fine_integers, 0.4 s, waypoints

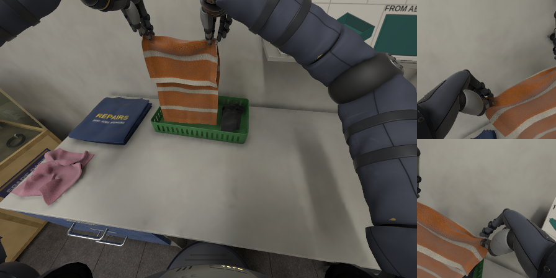R 642 -1 793, 43 5 -90, 89 -16 42, 2, tips 12 36 124, 22 52 126, 10 54 127, -13 48 122, -27 49 110. L 677 186 795, 39 -19 -90, -89 17 -42, 0, tips 17 -36 125, 22 -51 126, 2 -49 125, -12 -47 122, -28 -49 109. Base. Head 0 49. Camera 129 1 923, 66 0 -75, 0 -100 0
64190,-141,79266,21507,18565,5388,213,1179,3603,12389,2207,5204,12621,957,5426,12715,-1321,4772,12170,-2728,4873,10965,67676,18580,79454,-18197,22477,-6018,0,1728,-3613,12464,2210,-5093,12588,187,-4872,12491,-1231,-4717,12171,-2792,-4897,10874,0,0,0,12,8509

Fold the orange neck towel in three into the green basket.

65019,-400,75441,21503,18566,5423,0,2065,7497,10353,1803,2672,11309,540,3925,11926,-1287,4746,12160,-2716,4915,10963,68527,18357,75513,-18200,22460,-6027,0,2081,-7590,10356,1779,-2654,11339,499,-3899,11936,-1232,-4734,12180,-2785,-4945,10921,4,0,0,5,8509
